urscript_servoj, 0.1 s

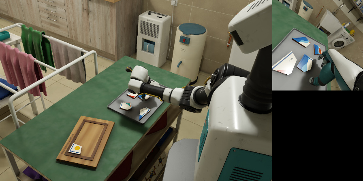R joints 13 40 63 4 -92 106, 323 -647 41, 0 1 -100, -52 -85 -1, 47, tips 15 4 124, 15 90 126, 7 43 74, -10 40 66, -21 39 60. Torso joints 458. Base. Camera 135 444 909, 19 -78 -60, -96 -27 4
servoj([0.2253, 0.6950, 1.1041, 0.0630, -1.6113, 1.8558])
rq_move(129)
set_thumb([0.015, 0.004, 0.124])
set_index([0.015, 0.090, 0.126])
set_middle([0.007, 0.043, 0.074])
set_ring([-0.010, 0.040, 0.066])
set_little([-0.021, 0.039, 0.060])
set_torso([0.458])
set_base([0.000, 0.000, 0.0000])

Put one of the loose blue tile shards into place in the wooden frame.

servoj([0.4007, 0.6551, 0.8646, -0.0329, -1.5222, 1.8093])
rq_move(130)
set_thumb([0.015, 0.005, 0.124])
set_index([0.015, 0.090, 0.125])
set_little([-0.021, 0.040, 0.059])
set_base([0.000, 0.000, 0.0003])
